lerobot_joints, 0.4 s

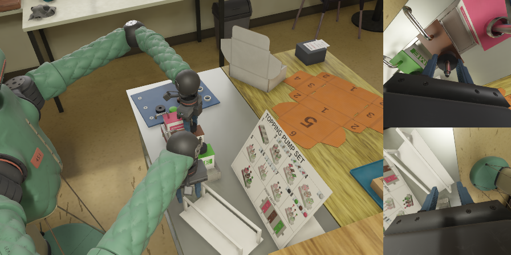R joints 120 61 -108 121 -74 90 -42, 640 -300 201, 0 0 -100, -99 -17 0, 46. L joints 96 37 -88 111 96 -94 -144, 702 64 145, 0 0 -100, 62 78 0, 45. Torso joints 521. Camera 597 -959 1082, 8 73 -68, 99 -16 -6
{"right_j1.pos": 119.6, "right_j2.pos": 61.2, "right_j3.pos": -107.9, "right_j4.pos": 120.7, "right_j5.pos": -74.4, "right_j6.pos": 89.9, "right_j7.pos": -42.3, "right_grip.pos": 42, "left_j1.pos": 96.2, "left_j2.pos": 36.6, "left_j3.pos": -87.6, "left_j4.pos": 110.7, "left_j5.pos": 96.4, "left_j6.pos": -93.7, "left_j7.pos": -144.1, "left_grip.pos": 41, "t1.pos": 520.7}

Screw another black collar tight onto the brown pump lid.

{"right_j1.pos": 119.5, "right_j2.pos": 61.2, "right_j3.pos": -107.9, "right_j4.pos": 120.7, "right_j5.pos": -74.4, "right_j6.pos": 89.9, "right_j7.pos": -42.3, "right_grip.pos": 42, "left_j1.pos": 95.8, "left_j2.pos": 36.4, "left_j3.pos": -87.3, "left_j4.pos": 110.7, "left_j5.pos": 96.1, "left_j6.pos": -94.1, "left_j7.pos": -164.7, "left_grip.pos": 54, "t1.pos": 520.8}
